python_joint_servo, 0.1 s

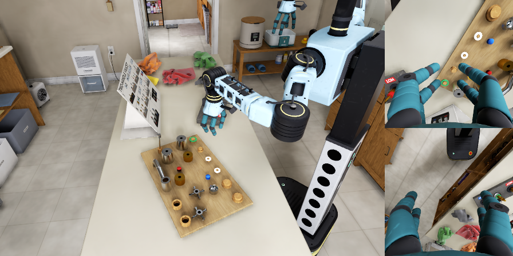R joints -21 133 52 114 -45 92 142, 363 -192 369, 0 0 -100, 0 100 0, 112, tips 19 -66 131, 19 66 131, -19 66 131, -19 -66 131. L joints 103 120 -101 131 86 -94 -67, 270 452 147, 1 -1 -100, -19 98 -1, 33, tips 19 25 131, 19 -24 131, -19 -24 131, -19 24 131. Torso joints 728. Base. Camera -259 1073 767, 58 -55 -61, -71 -70 -4
right.servo_j([-0.369, 2.323, 0.910, 1.988, -0.778, 1.600, 2.480])
right.gripper.move(0.112)
right.move_thumb(0.019, -0.066, 0.131)
right.move_index(0.019, 0.066, 0.131)
right.move_middle(-0.019, 0.066, 0.131)
right.move_ring(-0.019, -0.066, 0.131)
left.servo_j([1.800, 2.087, -1.762, 2.286, 1.500, -1.638, -1.173])
left.gripper.move(0.033)
left.move_thumb(0.019, 0.025, 0.131)
left.move_index(0.019, -0.024, 0.131)
left.move_middle(-0.019, -0.024, 0.131)
left.move_ring(-0.019, 0.024, 0.131)
torso.move(0.728)
base.move(0.000, 0.000, 0.000)

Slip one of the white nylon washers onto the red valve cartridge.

right.servo_j([-0.371, 2.324, 0.909, 1.989, -0.780, 1.598, 2.481])
left.servo_j([1.785, 2.271, -1.764, 2.206, 1.448, -1.627, -1.434])
left.move_index(0.019, -0.025, 0.132)
left.move_ring(-0.019, 0.025, 0.132)
